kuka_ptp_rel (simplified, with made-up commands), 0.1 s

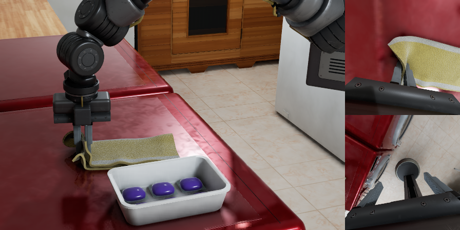R joints 156 -4 -119 101 -37 58 -153, 388 25 1256, 0 0 -100, 0 -100 0, 110. L joints -42 136 -11 82 -26 38 -112, 483 641 1010, 4 -1 -100, -81 -59 -2, 8. Torso joints 756. Camera -110 1457 1523, 39 -83 -40, -90 -44 1

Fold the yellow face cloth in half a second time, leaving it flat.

R: PTP_REL {A1 -0.22, A2 -0.10, A3 -0.31, A4 -0.30, A5 0.02, A6 0.07, A7 -0.29}
L: PTP_REL {A1 4.30, A2 -1.61, A3 -1.56, A4 4.78, A5 0.95, A6 -6.89, A7 -0.25}
L: GRIP(6.3)
